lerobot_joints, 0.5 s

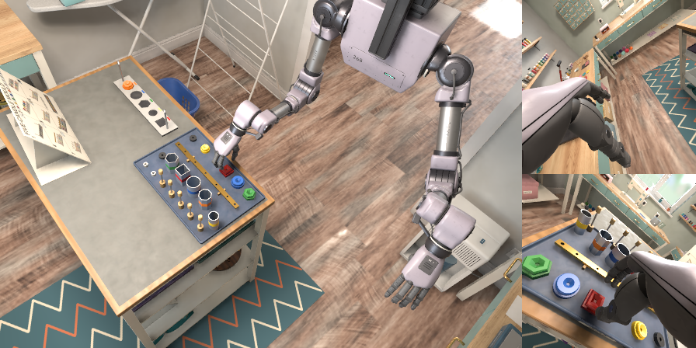R joints 1 1 104 -6 -69 11, 483 -292 76, -1 0 -100, 98 -18 -1, 46, tips 15 16 124, 23 77 125, 5 77 125, -11 40 67, -27 38 59. L joints 32 28 98 28 -92 4, 592 425 293, 0 0 -100, -100 0 0, 96, tips 15 12 123, 26 -105 124, 5 -106 125, -16 -106 122, -40 -102 103. Torso joints 784. Base. Camera 1174 277 1292, -49 -29 -82, -61 78 9
{"right_j1.pos": 0.7, "right_j2.pos": 0.7, "right_j3.pos": 104.4, "right_j4.pos": -6.0, "right_j5.pos": -69.0, "right_j6.pos": 10.8, "right_grip.pos": 48, "right_thumb_x.pos": 14.8, "right_thumb_y.pos": 16.0, "right_thumb_z.pos": 124.4, "right_index_x.pos": 23.2, "right_index_y.pos": 77.4, "right_index_z.pos": 125.1, "right_middle_x.pos": 5.0, "right_middle_y.pos": 77.5, "right_middle_z.pos": 125.5, "right_ring_x.pos": -11.3, "right_ring_y.pos": 39.9, "right_ring_z.pos": 66.6, "right_little_x.pos": -27.1, "right_little_y.pos": 37.8, "right_little_z.pos": 59.1, "left_j1.pos": 31.8, "left_j2.pos": 27.7, "left_j3.pos": 97.6, "left_j4.pos": 27.5, "left_j5.pos": -91.6, "left_j6.pos": 3.5, "left_grip.pos": 100, "left_thumb_x.pos": 15.0, "left_thumb_y.pos": 12.0, "left_thumb_z.pos": 123.1, "left_index_x.pos": 25.9, "left_index_y.pos": -105.4, "left_index_z.pos": 124.4, "left_middle_x.pos": 5.0, "left_middle_y.pos": -106.2, "left_middle_z.pos": 125.3, "left_ring_x.pos": -16.1, "left_ring_y.pos": -106.3, "left_ring_z.pos": 121.7, "left_little_x.pos": -39.7, "left_little_y.pos": -102.0, "left_little_z.pos": 103.2, "t1.pos": 784.2, "forward.pos": 0.0, "left.pos": 0.0, "turn_left.pos": 0.0}

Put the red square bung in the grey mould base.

{"right_j1.pos": 0.2, "right_j2.pos": 0.6, "right_j3.pos": 101.9, "right_j4.pos": -6.3, "right_j5.pos": -65.8, "right_j6.pos": 11.2, "right_grip.pos": 48, "right_thumb_x.pos": 14.9, "right_thumb_y.pos": 16.1, "right_thumb_z.pos": 124.7, "right_index_x.pos": 23.4, "right_index_y.pos": 76.9, "right_index_z.pos": 125.1, "right_middle_x.pos": 5.0, "right_middle_y.pos": 76.7, "right_middle_z.pos": 125.0, "right_ring_x.pos": -11.5, "right_ring_y.pos": 40.1, "right_ring_z.pos": 66.2, "right_little_x.pos": -27.1, "right_little_y.pos": 37.8, "right_little_z.pos": 59.2, "left_j1.pos": 31.8, "left_j2.pos": 27.7, "left_j3.pos": 97.6, "left_j4.pos": 27.5, "left_j5.pos": -91.6, "left_j6.pos": 3.5, "left_grip.pos": 100, "left_thumb_x.pos": 15.0, "left_thumb_y.pos": 12.0, "left_thumb_z.pos": 123.1, "left_index_x.pos": 25.9, "left_index_y.pos": -105.4, "left_index_z.pos": 124.4, "left_middle_x.pos": 5.0, "left_middle_y.pos": -106.2, "left_middle_z.pos": 125.3, "left_ring_x.pos": -16.1, "left_ring_y.pos": -106.3, "left_ring_z.pos": 121.7, "left_little_x.pos": -39.7, "left_little_y.pos": -102.0, "left_little_z.pos": 103.2, "t1.pos": 784.2, "forward.pos": 0.2, "left.pos": -0.2, "turn_left.pos": 0.0}
